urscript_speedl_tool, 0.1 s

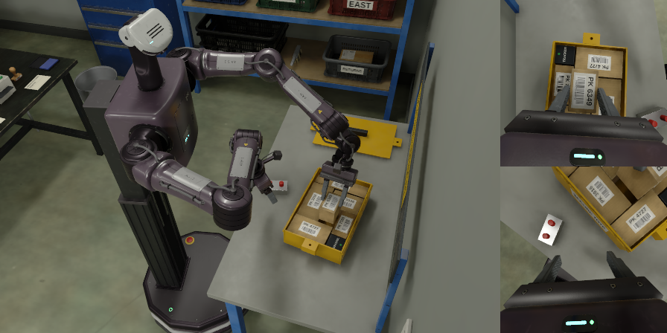R -23 1153 959, 27 96 12, 41 0 -91, 86. L 192 1157 910, -22 88 -42, -88 0 47, 52. Base. Camera 1305, -5 73 68, 100 7 0

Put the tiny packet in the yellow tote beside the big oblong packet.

speedl(in_tool([0.000, 0.000, 0.000, 0.00, 0.00, 0.00]), a=5) # right
rq_move(55) # right
speedl(in_tool([-0.049, -0.007, 0.087, 0.00, 0.00, 0.00]), a=5) # left
rq_move(140) # left
set_base([0.000, 0.000, 0.00])
